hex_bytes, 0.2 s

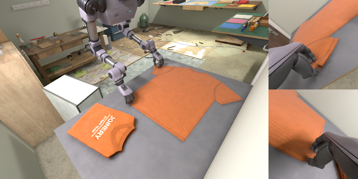R -101 681 707, 0 100 0, 70 0 -71, 28, tips 15 25 124, 22 68 125, 5 68 125, -13 67 122, -33 69 110. L 165 680 1149, 0 100 0, -70 0 71, 27, tips 15 -25 125, 22 -67 125, 5 -67 125, -13 -67 122, -32 -67 109. Base. Camera 696, -6 64 77, 100 10 0

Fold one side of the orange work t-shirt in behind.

7FF819800800800800C8580080F8007FC7D28008007DD80C8047D78008087DC8007F67E47FF800800800CF68007E48017FD824800800814800804828800808828800800800800
